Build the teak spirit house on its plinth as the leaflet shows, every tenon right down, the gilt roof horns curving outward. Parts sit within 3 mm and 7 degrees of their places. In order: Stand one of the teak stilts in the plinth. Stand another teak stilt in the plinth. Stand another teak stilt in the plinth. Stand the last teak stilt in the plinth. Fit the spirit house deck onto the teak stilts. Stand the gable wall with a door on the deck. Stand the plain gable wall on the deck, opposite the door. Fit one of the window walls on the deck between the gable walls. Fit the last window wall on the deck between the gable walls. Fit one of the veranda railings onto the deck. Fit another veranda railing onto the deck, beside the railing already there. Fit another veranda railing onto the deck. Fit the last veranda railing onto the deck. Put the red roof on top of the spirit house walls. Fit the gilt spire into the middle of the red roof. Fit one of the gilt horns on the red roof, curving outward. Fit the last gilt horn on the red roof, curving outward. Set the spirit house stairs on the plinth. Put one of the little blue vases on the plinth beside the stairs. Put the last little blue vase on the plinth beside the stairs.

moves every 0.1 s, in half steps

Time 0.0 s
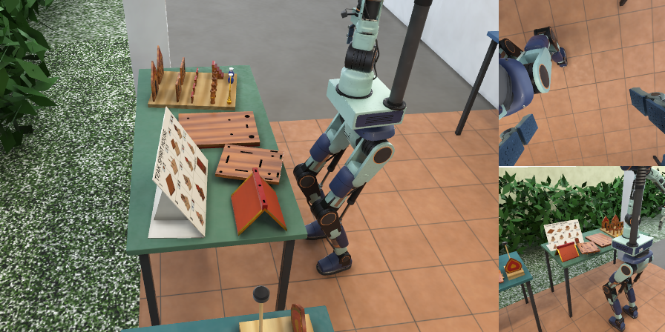C540 R629723731500600501475499597138e616604658

R500500500500500500460
R490494496500500500460
R474484490500500500460
R448480481500498500460
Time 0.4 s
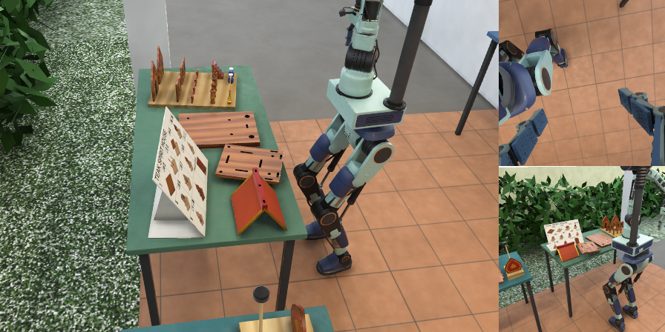C540 R625721729500600501475499597106e615604656

R419486471500498500460
R397494465500496500460
R387500462500494500460e479502463
R386504460499492502474e481502473
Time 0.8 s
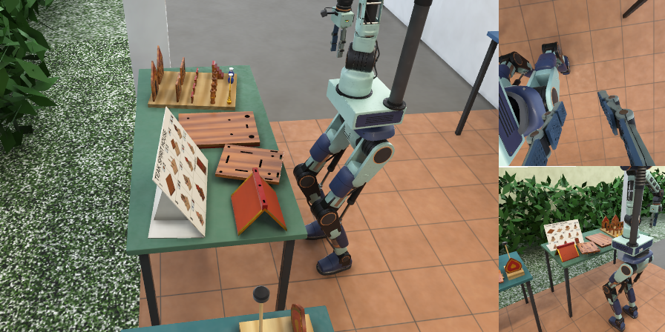C540 R606719723501600501472499596055e611604647

R384508459499492502500
R386510460499492502500
R384512459499490502500
R384514462499490502500
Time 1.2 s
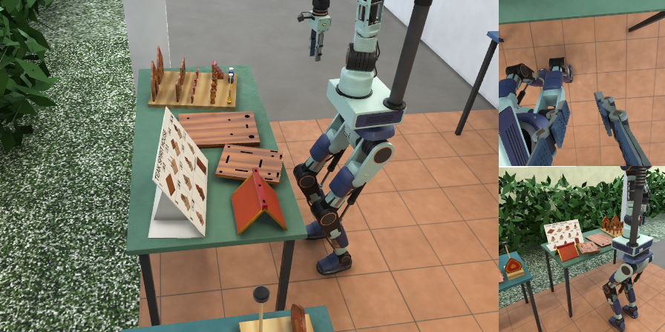C540 R580721713502600501465500594044e609604645

R384516462497490503500
R386518463499492504500
R386520463500492503500
R383522461500490503500
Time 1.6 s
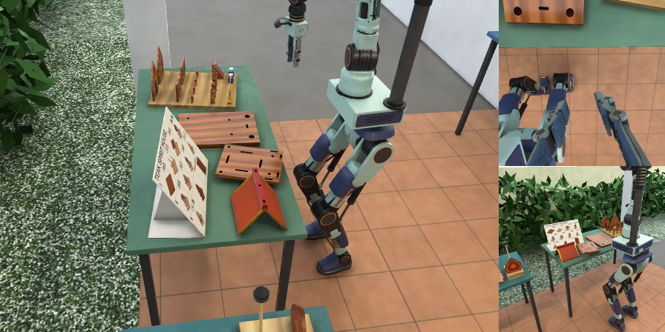C540 R552726704501600501458500591044e609605658

R381524462499490502500e474518605
R381524462499490502500e459528607
R381526462499490504500e441536592
R386528460500490503500e425540573
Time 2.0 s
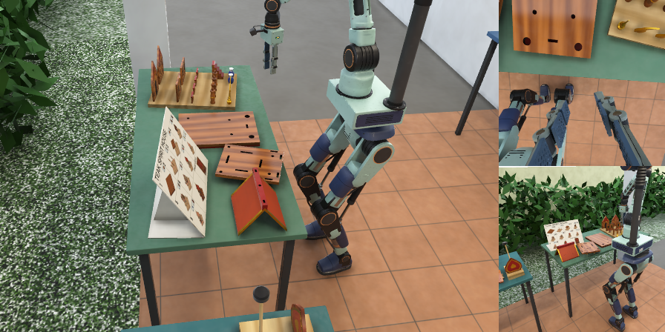C540 R526731695501600500451500587044e599610679

R386530460500492503500
R386534463500492503500
R386538463500490503500
R387542465500490503500
